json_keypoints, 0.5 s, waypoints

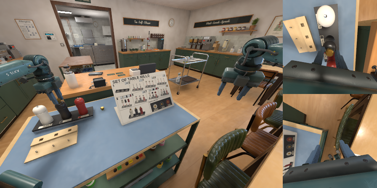R 578 -303 1079, 16 -6 -98, -37 -93 0, 62. L 448 574 1009, 1 -1 -100, 96 29 1, 34. Base. Camera 117 19 1309, 84 18 -51, 21 -98 0
{"right": {"points": [558.4, -295.1, 1197.6, 593.0, -264.5, 1079.4, 562.4, -341.1, 1079.4]}, "left": {"points": [446.7, 575.1, 1128.8, 473.6, 582.1, 1009.0, 422.2, 566.3, 1008.6]}, "base": [0.0, 0.0, 0.000]}

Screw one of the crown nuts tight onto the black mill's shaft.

{"right": {"points": [558.5, -295.1, 1197.4, 593.1, -264.6, 1079.2, 562.5, -341.1, 1079.2]}, "left": {"points": [446.9, 575.1, 1128.9, 457.6, 577.2, 1009.0, 438.5, 571.3, 1008.8]}}
